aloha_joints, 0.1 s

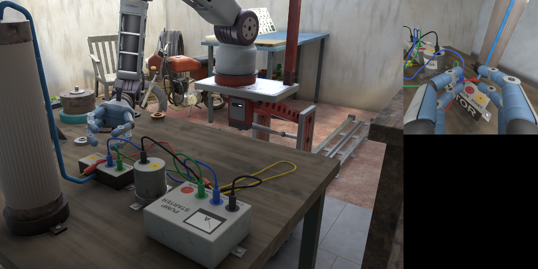R joints 9 55 115 134 72 -96, 952 68 89, 80 57 -17, 59 -77 23, 26, tips 18 -21 146, 18 21 147, -18 21 146, -18 -21 147. Torso joints 421. Camera 1405 702 395, -73 -57 -38, -61 80 -1
[0.156, 0.951, 2.000, 2.337, 1.261, -1.672, 0.21, 0.018, -0.021, 0.146, 0.018, 0.021, 0.147, -0.018, 0.021, 0.146, -0.018, -0.021, 0.147, 0.421]

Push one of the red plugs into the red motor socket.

[0.181, 0.918, 1.983, 2.204, 1.176, -1.740, 0.21, 0.018, -0.020, 0.146, 0.018, 0.022, 0.147, -0.018, 0.021, 0.146, -0.018, -0.021, 0.146, 0.421]
